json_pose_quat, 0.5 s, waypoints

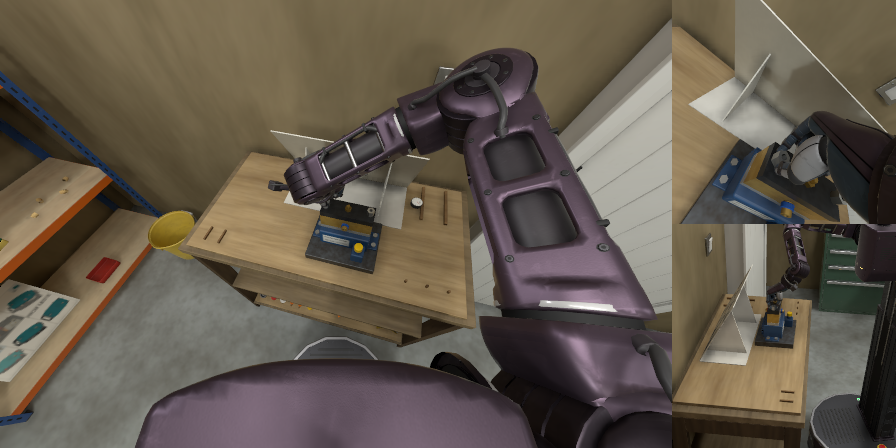R 488 30 192, 1 0 -100, 94 -35 1, 2, tips 6 30 104, 14 51 105, 5 38 52, -8 36 47, -18 35 43. Base. Head 0 57. Camera 123 1 653, 54 0 -84, 0 -100 0
{"arm": {"position": [0.488, 0.030, 0.192], "rotation": [0.003, 0.823, 0.568, 0.004], "gripper": 0.002, "thumb": [0.006, 0.030, 0.104], "index": [0.014, 0.051, 0.105], "middle": [0.005, 0.038, 0.052], "ring": [-0.008, 0.036, 0.047], "little": [-0.018, 0.035, 0.043]}, "base": [0.000, 0.000, 0.000], "head": [0.001, 0.997]}

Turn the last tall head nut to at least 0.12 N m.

{"arm": {"position": [0.487, 0.027, 0.193], "rotation": [0.001, 0.879, 0.476, 0.001], "gripper": 0.000, "thumb": [0.026, 0.065, 0.084], "index": [0.020, 0.022, 0.090], "middle": [0.005, 0.038, 0.053]}, "head": [-0.001, 0.997]}
